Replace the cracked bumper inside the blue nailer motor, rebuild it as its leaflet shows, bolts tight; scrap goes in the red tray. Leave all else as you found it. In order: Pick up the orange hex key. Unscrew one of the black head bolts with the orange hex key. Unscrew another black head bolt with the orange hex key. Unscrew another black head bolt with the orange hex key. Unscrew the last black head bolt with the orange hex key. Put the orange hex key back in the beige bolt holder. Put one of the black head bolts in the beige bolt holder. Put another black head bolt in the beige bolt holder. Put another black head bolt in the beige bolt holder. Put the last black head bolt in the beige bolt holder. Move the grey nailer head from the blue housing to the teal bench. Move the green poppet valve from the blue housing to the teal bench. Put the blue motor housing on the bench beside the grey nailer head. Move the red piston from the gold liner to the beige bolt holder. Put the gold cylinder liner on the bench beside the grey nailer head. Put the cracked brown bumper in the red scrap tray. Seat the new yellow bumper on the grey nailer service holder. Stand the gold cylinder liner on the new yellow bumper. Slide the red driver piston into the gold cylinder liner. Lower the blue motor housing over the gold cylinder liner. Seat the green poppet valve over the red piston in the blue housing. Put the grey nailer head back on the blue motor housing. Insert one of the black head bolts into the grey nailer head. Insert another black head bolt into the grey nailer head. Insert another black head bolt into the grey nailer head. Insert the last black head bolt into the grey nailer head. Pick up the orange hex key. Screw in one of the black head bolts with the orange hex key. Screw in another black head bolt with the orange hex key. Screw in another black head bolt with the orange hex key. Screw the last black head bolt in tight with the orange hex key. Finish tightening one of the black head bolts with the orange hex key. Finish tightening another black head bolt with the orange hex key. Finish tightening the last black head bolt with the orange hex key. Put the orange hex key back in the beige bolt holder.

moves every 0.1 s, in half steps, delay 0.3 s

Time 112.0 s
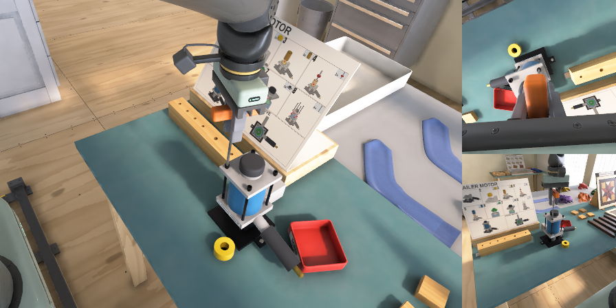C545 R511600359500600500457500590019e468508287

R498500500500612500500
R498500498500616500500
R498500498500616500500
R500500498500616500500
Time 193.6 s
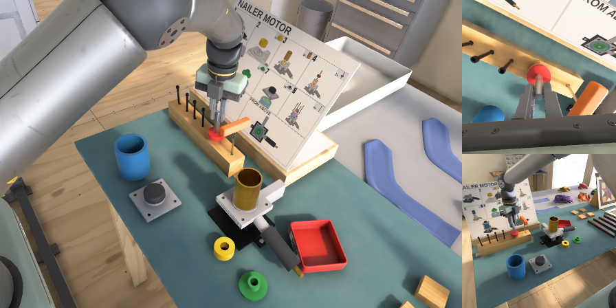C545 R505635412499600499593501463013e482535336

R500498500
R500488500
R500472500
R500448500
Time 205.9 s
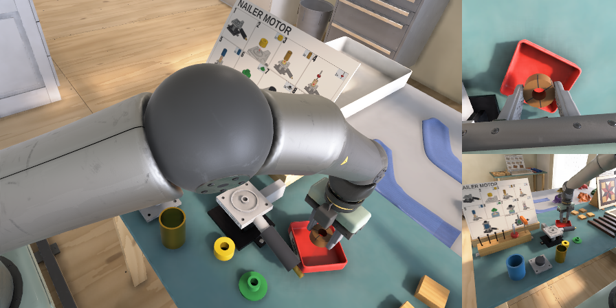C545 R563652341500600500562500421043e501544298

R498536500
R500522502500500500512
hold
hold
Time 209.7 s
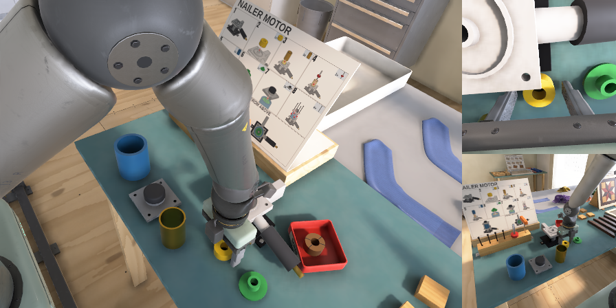C545 R513663337500600500562500421066e486524304

R500500500500500500460
R500500500500500500490
R500498500500500500490
R500488500500500500490
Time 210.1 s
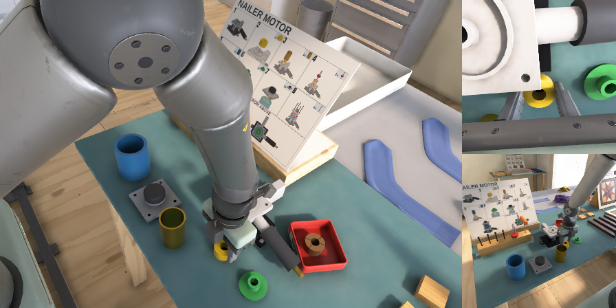C545 R513663337500600500562500421043e486525304

R500472500
R500448500
R500426500
R500412500
R502408502e449454463
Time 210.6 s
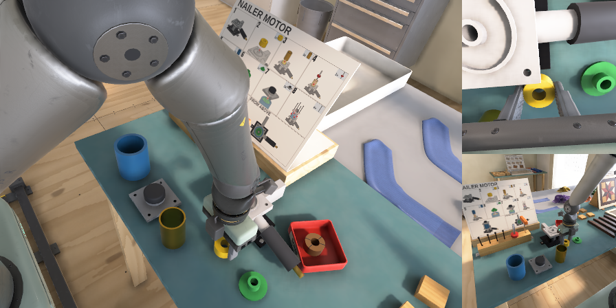C545 R513659337500600500562500421043e485523303

R508422516
R517442534
R528470559
R538492575
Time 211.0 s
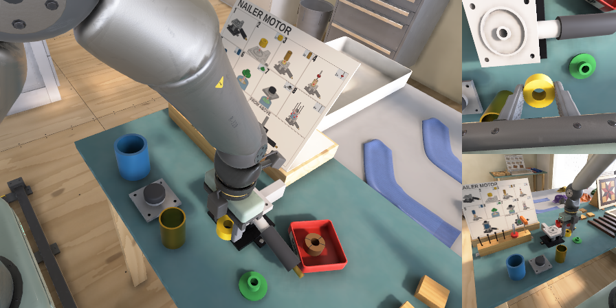C545 R513640337500600500562500421043e474513296

R538512573
R530522559
R517524534
R506524514
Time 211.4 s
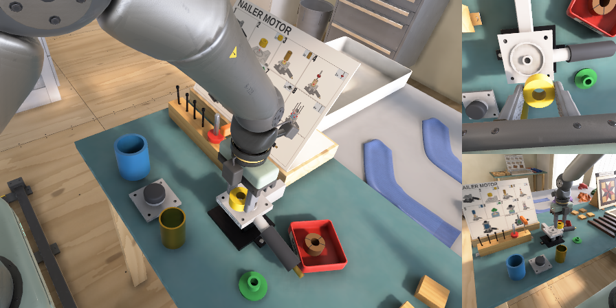C545 R519634351499600499562500421043e475514299

R502516502
hold
hold
hold
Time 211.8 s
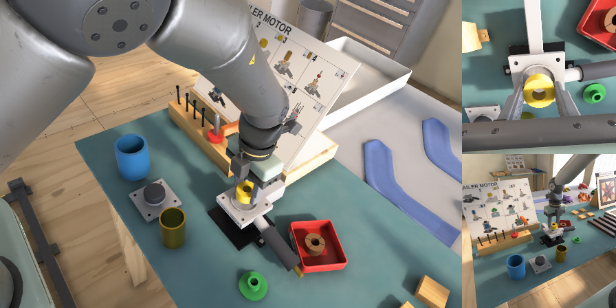C545 R522640357500600500562500421043e481519305

R500510502
R500520502
R502522502
R500518500
R500510498
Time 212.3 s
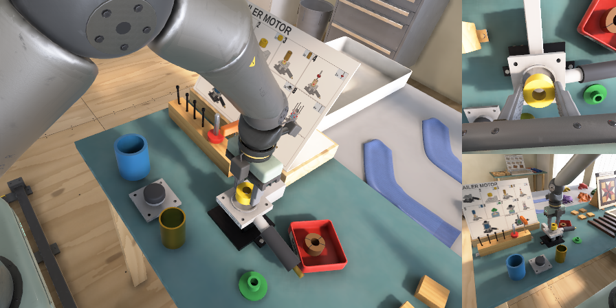C545 R522641357500600500562500421043e482520306

hold
hold
hold
R500502500502500500523
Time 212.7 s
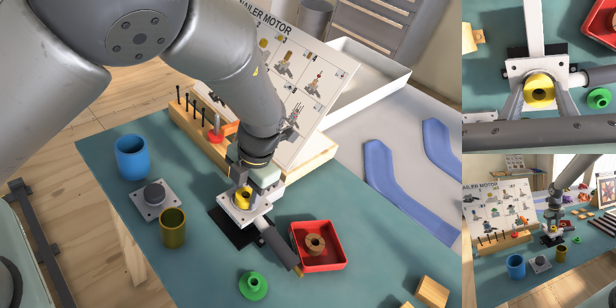C545 R522644357500600500562500421043e483522307

hold
hold
hold
R500492500
R500480500
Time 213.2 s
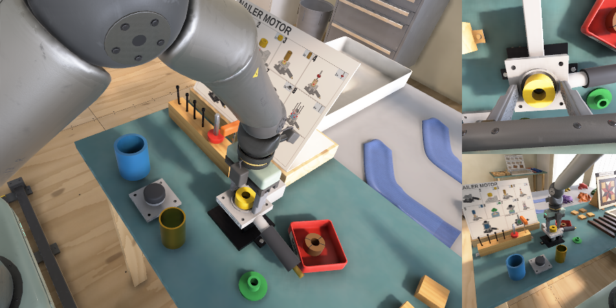C545 R523645357500600500562501421066e483522306

R498464500e486482486
R492446498e473472481
R474446491498500500510e462464483
R447468479e456460485
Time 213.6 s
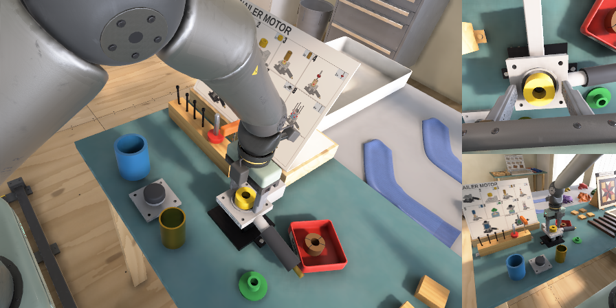C545 R522643357500600500562501421066e482521306

R425492474500500500500e452460487
R413502468e450462489
R407506466e448464491
R405508466e448468493
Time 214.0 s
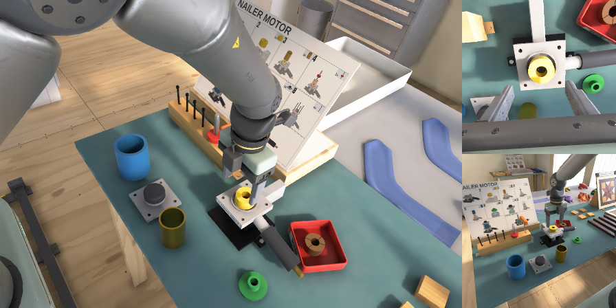C545 R516633355500600500562500421076e475514302

R413514468
R425520472
R450526481
R476528493
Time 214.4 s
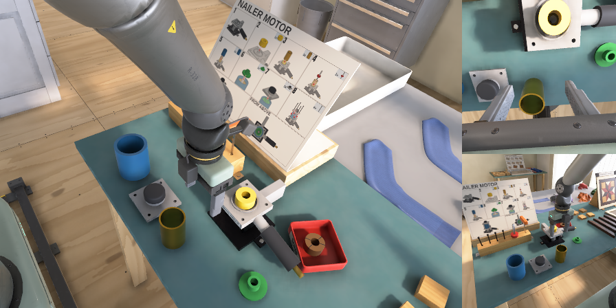C545 R497634348500600500562500421076e463506300

R492522498
R498510500
hold
hold
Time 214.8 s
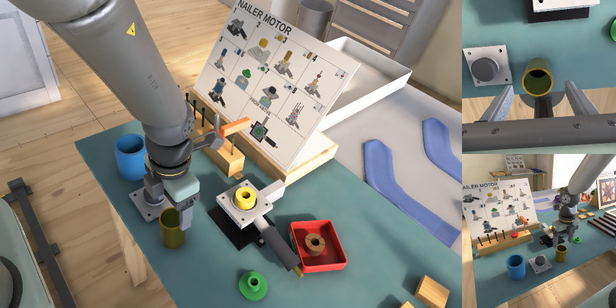C545 R485639343500600500562500421076e460504302

R500512502
R498524502
R498540502
R500548500
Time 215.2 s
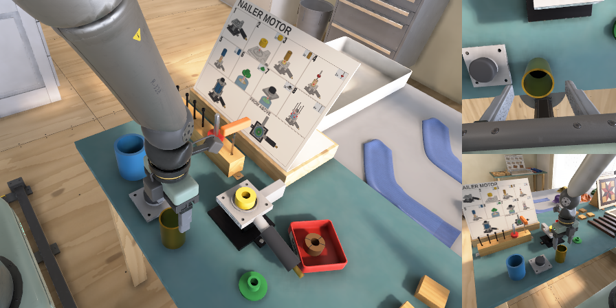C545 R485641343500600500562500421076e461505303

R500542500
R500526500
R500512498
hold
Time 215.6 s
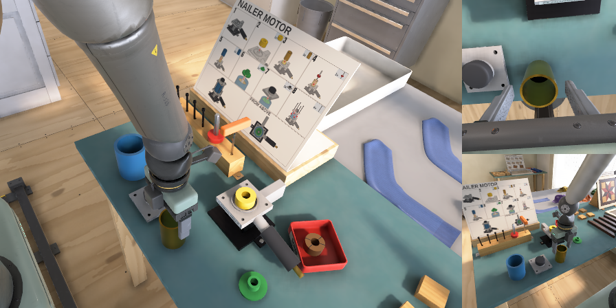C545 R485649344500600500562500421076e467509308

hold
R498498500500500500460
R500500500500500500460
R500500500500500500460
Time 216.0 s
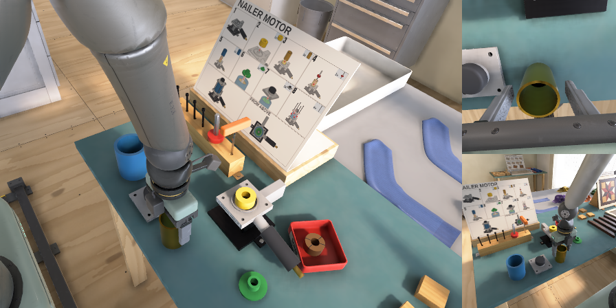C545 R485652343500600500562500421076e469511311

R500500500500500500490
R500498500500500500490
R500486500500500500490
R500466500
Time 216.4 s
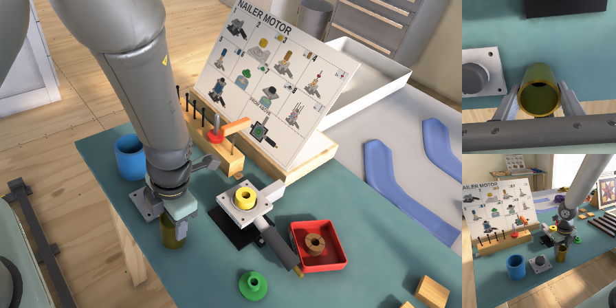C545 R485652343500600500562500421053e469511311

R500438500
R506414504
R530416511
R559432521e489492470
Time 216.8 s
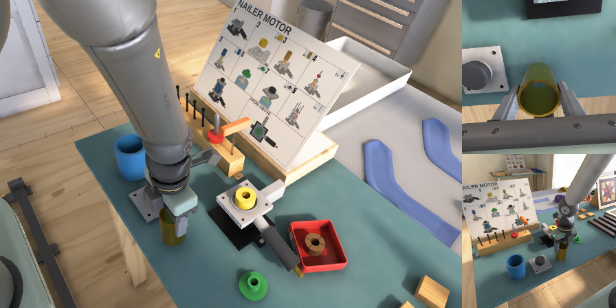C545 R485647343500600500562500421053e466509308

R583450528e522510483
R595460532e538520495
R599466535e546526501
R597470536
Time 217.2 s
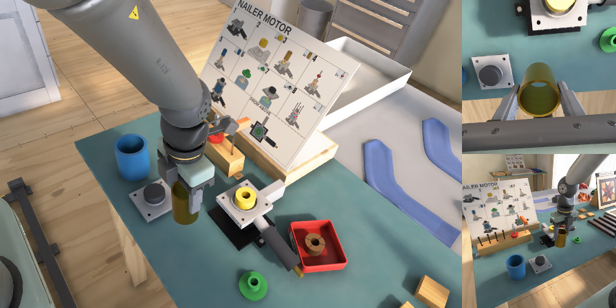C545 R493630347500600500562500421053e458503299

R587480530
R571492524
R542510515
R518522506
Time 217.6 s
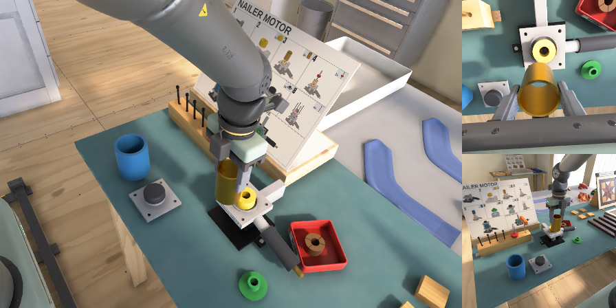C545 R514623354499600500561500421053e468508299

R504518502
hold
hold
hold
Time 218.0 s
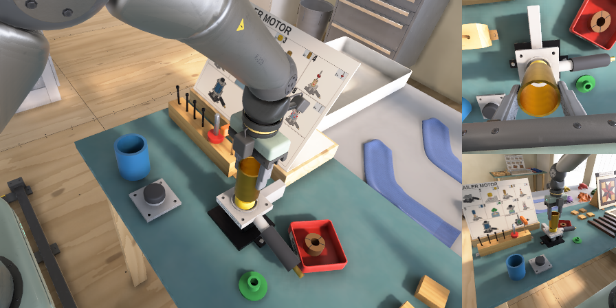C545 R522626357500600500561500421053e475514301

R500506500
R500512500
R500514500
R500510500
R500506500
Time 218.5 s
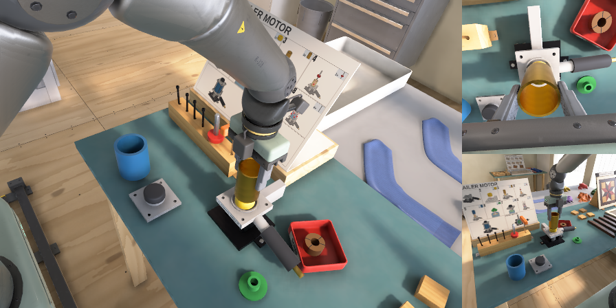C545 R522626357500600500562500421053e475514302

hold
hold
hold
R500510500
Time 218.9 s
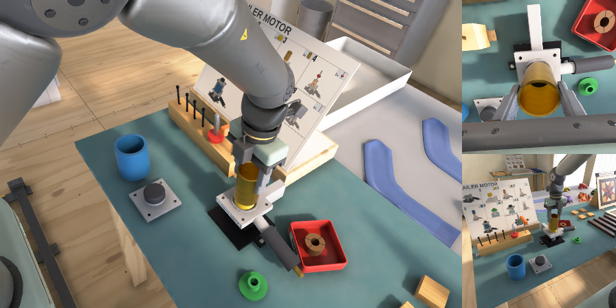C545 R522629357500600500562500421053e476515302

R500520500
R500522500
R498516500
R500508500
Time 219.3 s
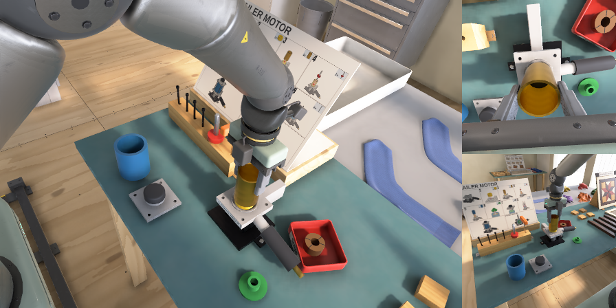C545 R523630357500600500562500421053e477515302

R500504500
hold
hold
R500500500
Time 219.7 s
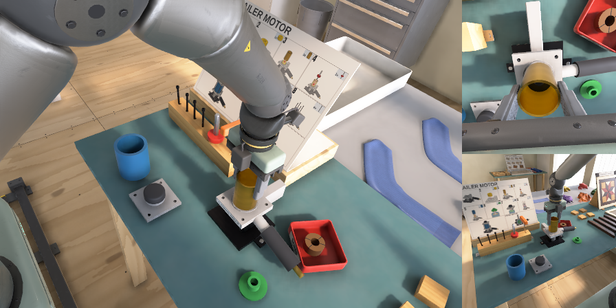C545 R522633357500600500561500421053e478517303

hold
hold
hold
R500500500500500500523
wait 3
R500496500
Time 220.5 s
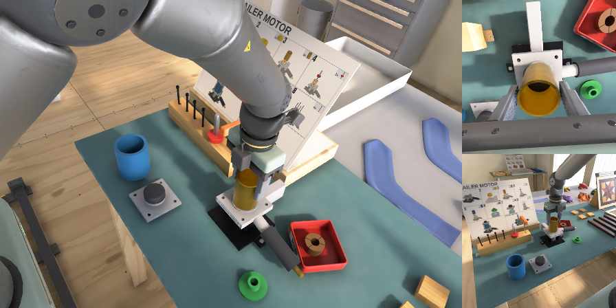C545 R522633357500600500562500421074e478517303

R500484500
R500466500
R500444500
R496434510500502500460
R491444532500508500460
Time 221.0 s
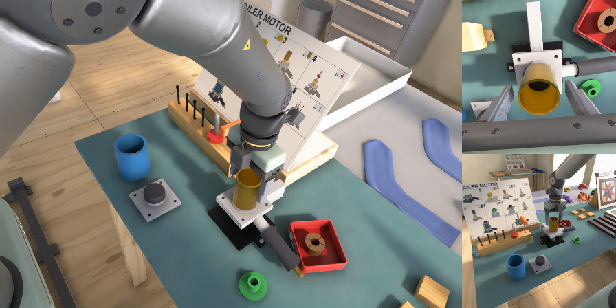C545 R522632357500600500562500421076e478516303

R483464556500516500469
R476486579500522502500
R474500591500524500500
R472506597500526500500
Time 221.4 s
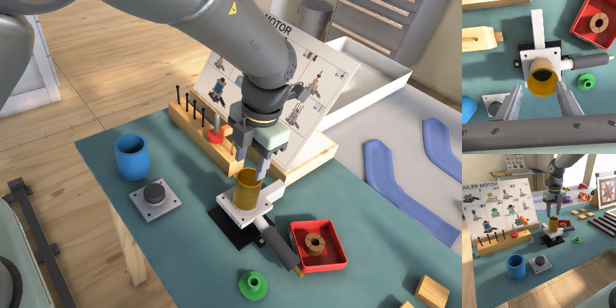C545 R521619360500600500559500420037e472512303

R470504597500528500500e507524558
R470504597500526500500e507526558
R472502597500526500500
R472502597500526500500
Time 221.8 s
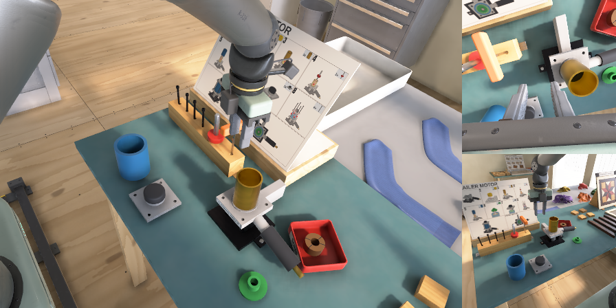C545 R516618379500600500544500410034e472514314

R474508589500524500500
R478518573500520498500
R483528550502514498500
R493530524502506500500
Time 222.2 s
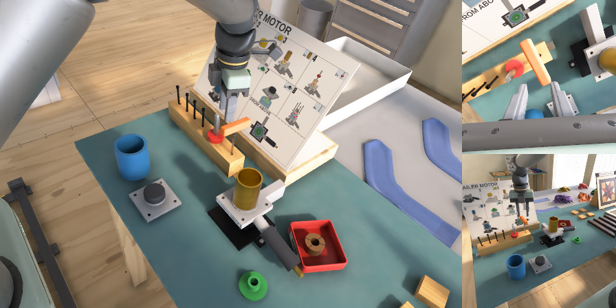C545 R509619400499600499525500403034e472520328

R500524506
R500512500
hold
hold
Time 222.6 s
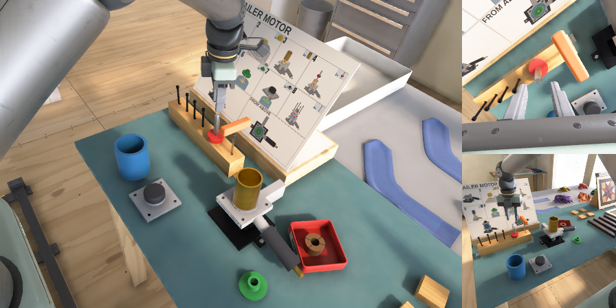C545 R505624412500600500514500401034e472526338

R500510500
R498522502
R498536502
R500544500
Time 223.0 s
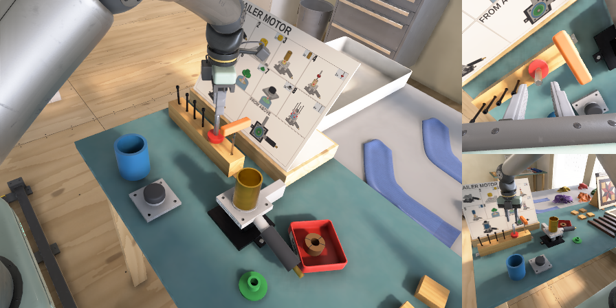C545 R505625412500600500514500401034e473526338

R500538498
R500524500
R500510500e508506500
Re506504496
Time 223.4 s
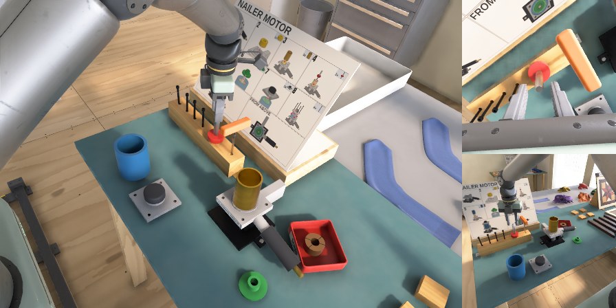C545 R505633412500600500514500401034e474529340

hold
R500500500500500500466
hold
hold
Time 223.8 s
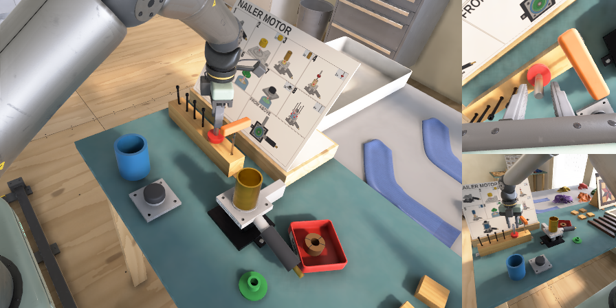C545 R505636412500600500514500401034e475531340

hold
R500498500
R500488500
R500472500
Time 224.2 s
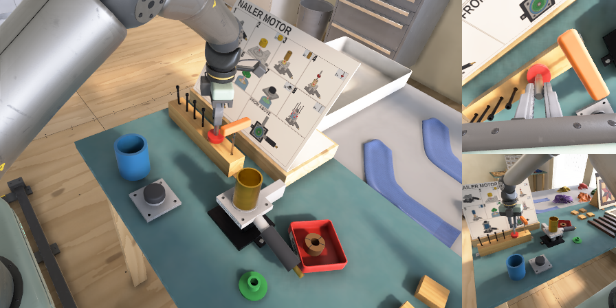C545 R505636412500600500514500401013e475531340

R500444500
R500420500
R502408492500498500500
R506406482500492500500
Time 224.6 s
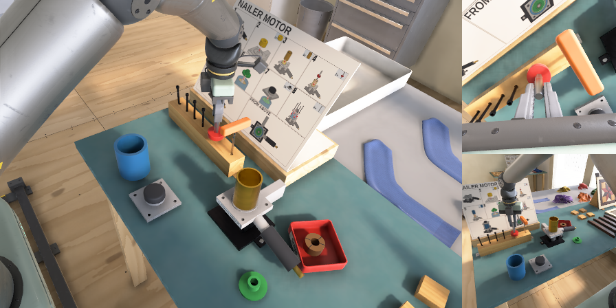C545 R505632412500600500514500401013e475530340

R511408468500486500500
R515414454500480500500e489460448
R518426438500478500500e490462440
R522440425500476500500
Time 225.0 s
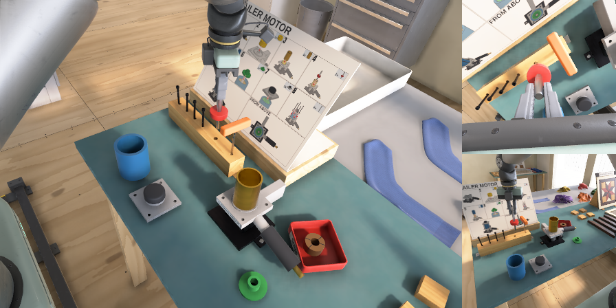C545 R506612409500600500518500402013e470522334

R526460415500476500500
R528476409500478500500
R530486405498478500500
R528488403498478500500
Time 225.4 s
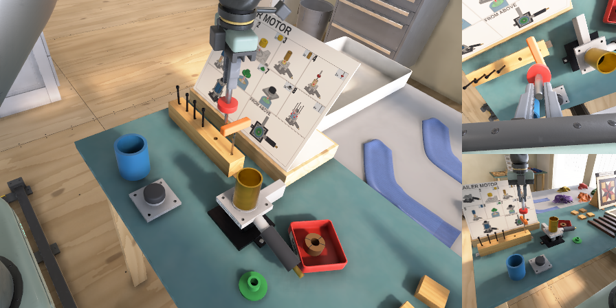C545 R511597395500600500535500406013e467513321

R528488403500478500500
R528490407500478500500
R524500421500482500500
R520510437498486500500
